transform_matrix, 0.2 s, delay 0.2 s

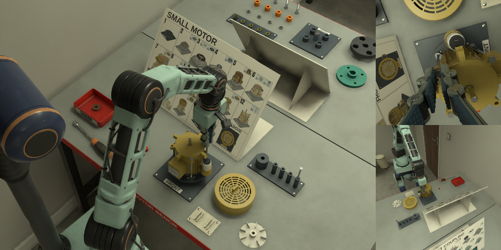R 507 101 179, 0 0 -100, -100 -7 0, 9. Base. Camera -235 -498 1458, 45 42 -78, 69 -72 1
matrix: 0.073 -0.997 -0.004 0.507 -0.997 -0.073 0.002 0.101 -0.002 0.004 -1.000 0.179; gripper: 0.009
base: 0.000 0.000 0.000

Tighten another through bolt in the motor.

matrix: -0.736 -0.677 0.002 0.507 -0.677 0.736 -0.006 0.102 0.002 -0.006 -1.000 0.180; gripper: 0.024
